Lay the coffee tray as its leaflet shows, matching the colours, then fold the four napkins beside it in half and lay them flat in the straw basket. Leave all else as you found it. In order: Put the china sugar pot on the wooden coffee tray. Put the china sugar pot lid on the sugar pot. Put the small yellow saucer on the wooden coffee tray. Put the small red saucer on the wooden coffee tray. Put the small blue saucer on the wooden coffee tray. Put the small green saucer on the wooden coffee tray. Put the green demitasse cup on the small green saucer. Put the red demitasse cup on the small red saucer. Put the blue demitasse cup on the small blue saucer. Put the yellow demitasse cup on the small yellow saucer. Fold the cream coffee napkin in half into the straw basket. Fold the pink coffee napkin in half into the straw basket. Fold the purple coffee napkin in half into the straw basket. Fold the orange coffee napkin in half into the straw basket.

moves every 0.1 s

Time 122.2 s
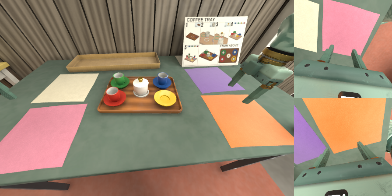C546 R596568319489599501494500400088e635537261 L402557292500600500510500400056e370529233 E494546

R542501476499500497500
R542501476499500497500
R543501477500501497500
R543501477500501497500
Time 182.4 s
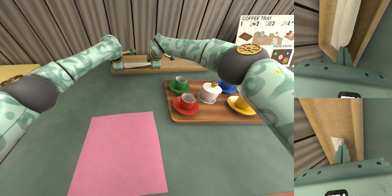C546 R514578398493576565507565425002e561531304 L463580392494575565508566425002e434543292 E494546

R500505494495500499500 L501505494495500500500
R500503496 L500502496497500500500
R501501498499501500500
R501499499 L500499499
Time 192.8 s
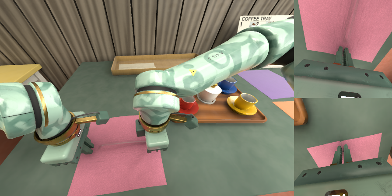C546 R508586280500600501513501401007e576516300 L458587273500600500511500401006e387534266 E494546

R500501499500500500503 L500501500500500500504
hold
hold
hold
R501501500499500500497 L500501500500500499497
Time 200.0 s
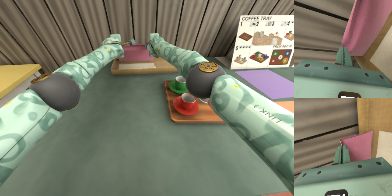C546 R511554422491525596502597475002e542540301 L461555416491524597502597476002e450542292 E494546

hold
hold
hold
hold
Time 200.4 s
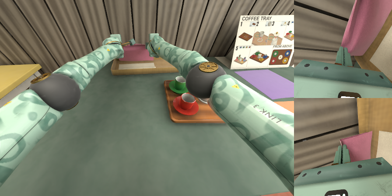C546 R511554422491525596502597475002e542540301 L461555416491524597502597476002e450542292 E494546

R499502497 L500504498
R499506495499499500500 L500508495498500500500
R501508490495499500500 L500509490494500500500
R502508483491500499500 L500508484491500499500
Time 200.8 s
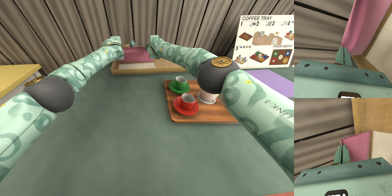C546 R511557419491529595503596471002e550538303 L461559413490530595503595470002e445544292 E494546

R502508480489500499500 L501507481490500499500
R502509482489500499500 L502507482489501499500e482498499
R502509485490499499500 L502508485490501499500
R502508486491500499500 L501507487492500500500
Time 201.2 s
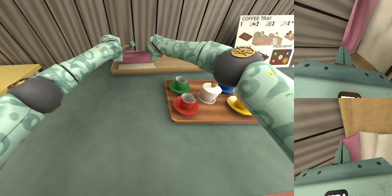C546 R512561413491542590504591458002e559532304 L462562407492543590504590458002e436545292 E494546

R501505489493500499500 L501506489493500500500
R501504491495500499500 L500504492495500500500
L501501495
R500500498499500500500 L500499498499500500500
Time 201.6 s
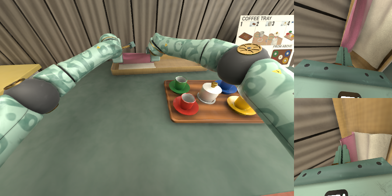C546 R512563409491549587505587451002e561531304 L462565403491549587504587451002e434545292 E494546

L500499499
hold
hold
hold
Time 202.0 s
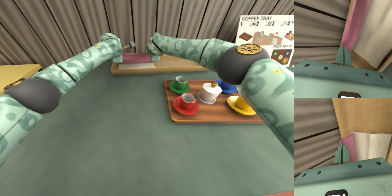C546 R512563409491549587505587451002e561531304 L462565403491550586504587451002e434545292 E494546

R501503494496500500500 L500504495496500499500
R502509489491500499500 L501509490492500499500
R502513485488500499500 L502513485488500499500
R502515483486500498500 L502516483486500498500
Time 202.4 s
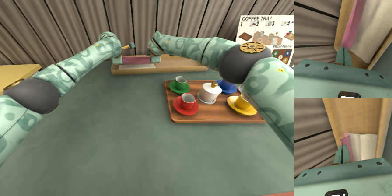C546 R513568404492561579506579439002e562530304 L463570399493561579506579439002e434546292 E494546

R502516483485500498500 L502517483485500498500
R502516485486501499500 L501516485486500499500
R501514487487501499500 L501514488487500499500
R500511489489500499500 L501513490489500499500
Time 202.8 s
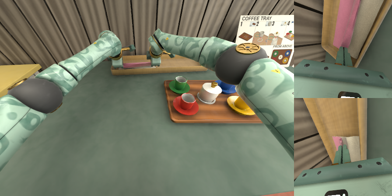C546 R513574399493575566507567426002e559530304 L463576393494575566507567426002e436545292 E494546

R501509491492500499500 L501510492491500499500
R502507494494500499500 L501507494493500500500
R501503497496500499500 L500503496
R499500498
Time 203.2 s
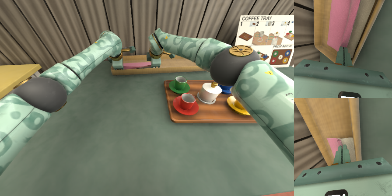C546 R514578397494581558508559419002e556532304 L463580391494581559508559419002e439545292 E494546

hold
R501499499
hold
hold
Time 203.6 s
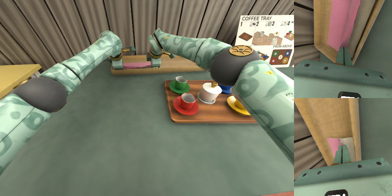C546 R514578396494581558508559419002e556532304 L463580391494581559508559420002e439545292 E494546

R500499499500500500511 L500498499500500500511
hold
L501499499
hold
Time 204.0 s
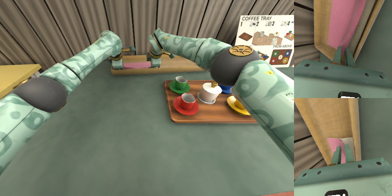C546 R514578396494581558508559419013e557531304 L463580391494581559508559419013e439545292 E494546

R500499500
hold
hold
R501489494499500500500 L500489495498500500500
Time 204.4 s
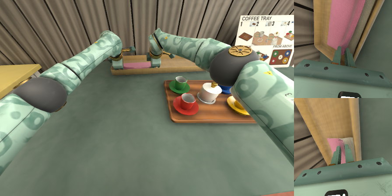C546 R514577396494581558508558419013e556532303 L463579390494581558508558419013e439545292 E494546

R501479487496500500507 L500479488496500499508
R503472479492500500500 L501471479492499499500
R502470472488500499513 L501470472488500499516
R504468467486500498500 L503468467486500499500
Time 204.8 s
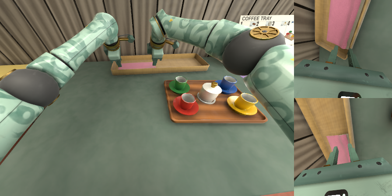C546 R514565387495588547509547412031e559523302 L464567381496588547509547412031e437539292 E494546

R504468463484500498509 L503469463484500499509e501476499
R505470460483500498500 L504471460483500499500
R504474458483500498500 L503474458483500499500
R504479459485500499500 L503479459484500499500
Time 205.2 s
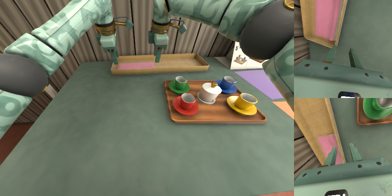C546 R516553369497597525510525404040e561512299 L466555364498597525510525404040e436531292 E494546

R504483461486500499500 L503483461486500499500
R505488464488500499500 L504488464488500499500
R503491468490500499500 L503491468489500499500
R503493474491500499500 L502494474491500499500
